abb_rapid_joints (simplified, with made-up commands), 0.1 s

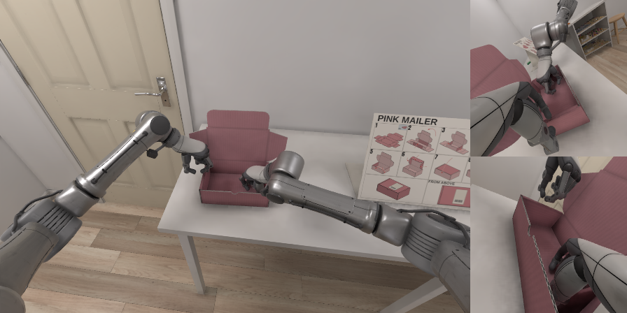R joints 51 29 -67 93 43 -52 25, 647 17 3, 0 0 -100, 64 77 0, 15, tips 16 28 119, 18 73 120, 7 47 74, -11 44 66. L joints 37 39 -24 95 80 -79 -39, 650 201 87, 0 -7 -100, -23 97 -7, 9, tips 16 -29 122, 20 -59 121, 7 -50 68, -11 -46 61. Torso joints 790. Base. Camera 135 10 645, 73 10 -67, 13 -99 0
T_ROB_R: MoveAbsJ [50.7,29.2,-67.3,93.4,42.6,-51.5,25.0], v10, fine, tool0;
T_ROB_R: g_MoveTo 15.5;
T_ROB_R: Set_thumb [16.3,28.2,119.4];
T_ROB_R: Set_index [18.1,72.5,120.0];
T_ROB_R: Set_middle [7.1,47.3,74.0];
T_ROB_R: Set_ring [-10.9,44.5,65.7];
T_ROB_L: MoveAbsJ [37.0,39.3,-23.9,95.0,79.9,-79.0,-39.4], v10, fine, tool0;
T_ROB_L: g_MoveTo 9.1;
T_ROB_L: Set_thumb [16.2,-29.1,122.1];
T_ROB_L: Set_index [20.3,-59.1,121.3];
T_ROB_L: Set_middle [7.4,-49.6,67.9];
T_ROB_L: Set_ring [-11.1,-45.6,61.3];
Set_torso [789.9];
Set_base [0.0,0.0,0.0];

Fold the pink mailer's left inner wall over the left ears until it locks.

T_ROB_R: MoveAbsJ [50.0,28.7,-67.9,92.2,42.2,-50.9,24.7], v80, fine, tool0;
T_ROB_R: g_MoveTo 20.4;
T_ROB_R: Set_thumb [15.2,25.0,121.4];
T_ROB_R: Set_index [17.1,76.5,123.0];
T_ROB_R: Set_middle [7.1,47.3,77.0];
T_ROB_R: Set_ring [-10.9,43.5,68.7];
T_ROB_L: MoveAbsJ [37.1,43.0,-19.0,90.9,85.3,-80.7,-37.9], v400, fine, tool0;
T_ROB_L: g_MoveTo 16.4;
T_ROB_L: Set_thumb [16.1,-27.1,122.1];
T_ROB_L: Set_index [18.3,-70.1,123.3];
T_ROB_L: Set_middle [6.4,-48.6,73.9];
T_ROB_L: Set_ring [-11.1,-43.6,68.3];
Set_torso [789.0];
Set_base [0.0,-0.1,0.0];
